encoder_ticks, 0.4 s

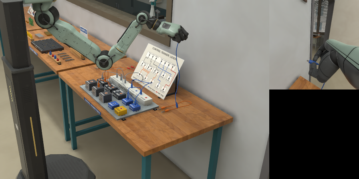R joints 35 46 100 -10 -82 45, 709 -444 495, 63 -11 -77, 20 -93 30, 0, tips 24 42 129, 25 67 131, 8 54 76, -13 51 67. Torso joints 651. Base. Camera -495 -1842 1078, 48 76 -44, 85 -53 1
2446,2573,3187,1935,1112,2560,0,24,42,129,25,67,131,8,54,76,-13,51,67,651,0,0,2048

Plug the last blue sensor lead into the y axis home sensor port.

2445,2573,3183,1934,1115,2561,0,24,47,127,26,61,128,8,54,77,-13,51,67,651,-95,0,2048
